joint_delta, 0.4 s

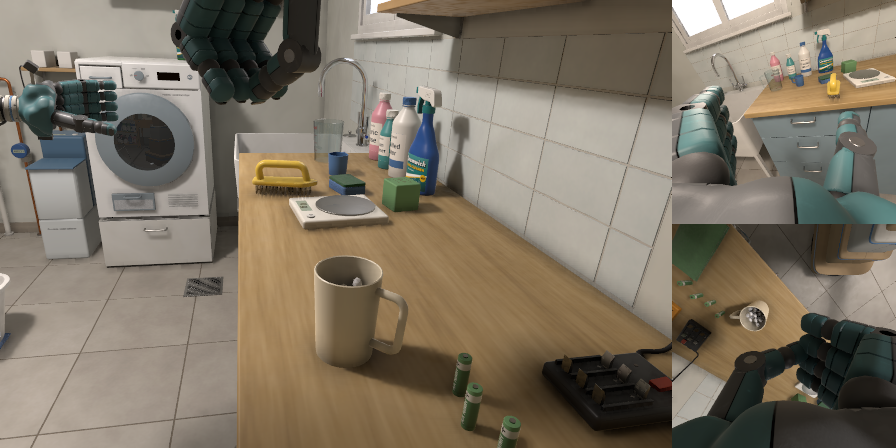R joints -11 108 112 -77 73 108, 360 -513 1198, 0 0 -100, 0 100 0, 0, tips 0 21 164, 43 31 166, 14 31 166, -14 31 166, -43 31 165. L joints 3 25 86 110 -34 -11, 620 262 1073, 84 -54 -7, -55 -81 -23, 156, tips 0 97 180, 43 -93 183, 14 -93 183, -14 -93 183, -43 -93 183. Torso joints 707. Camera -13 -841 1247, 78 50 -36, 55 -83 4

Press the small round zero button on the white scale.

R571413493440591510500t500477512i500480481m500484482r500484482l500480481 L500500500499500501500
